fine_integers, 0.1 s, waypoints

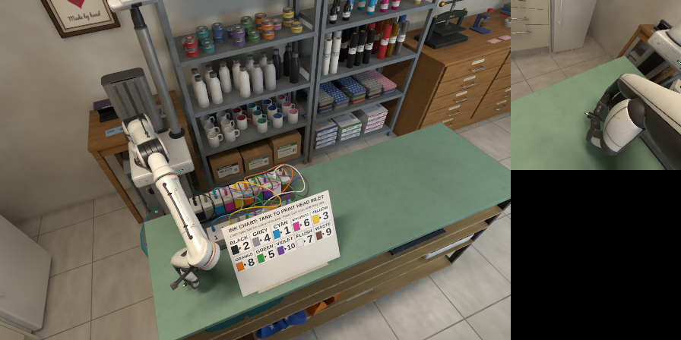R 728 34 888, 19 -7 -98, -88 -45 -14, 0, tips 25 53 154, 26 80 157, 9 62 90, -14 58 81, -31 59 74. Base. Camera 1255 184 1960, -66 20 -73, 36 93 -7
72773,3410,88828,-26263,16200,-3010,0,2506,5280,15399,2583,7974,15663,944,6205,9040,-1416,5820,8135,-3054,5854,7354,0,0,0

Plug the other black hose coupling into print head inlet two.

72833,3184,91557,-26310,16211,-3083,33,2779,7439,14255,3088,5846,14310,943,6303,8939,-1430,5934,8034,-3002,5854,7309,1,-51,0
